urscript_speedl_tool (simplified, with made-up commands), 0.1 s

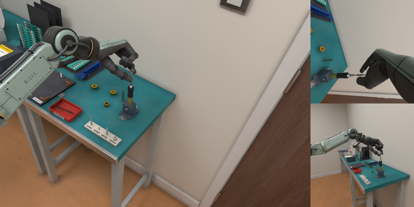R -21 510 673, 68 73 -8, 29 -17 94, 7, tips 19 37 149, 21 75 150, 8 52 89, -13 48 79. Camera 702, 9 69 72, 99 -13 0

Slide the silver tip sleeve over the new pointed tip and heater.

speedl(in_tool([0.079, 0.005, -0.070, 0.00, 0.00, 0.00]), a=5)
rq_move(238)
set_thumb([0.000, 0.000, 0.000])
set_index([0.000, 0.000, 0.000])
set_middle([0.000, 0.000, 0.000])
set_ring([0.000, 0.000, 0.000])
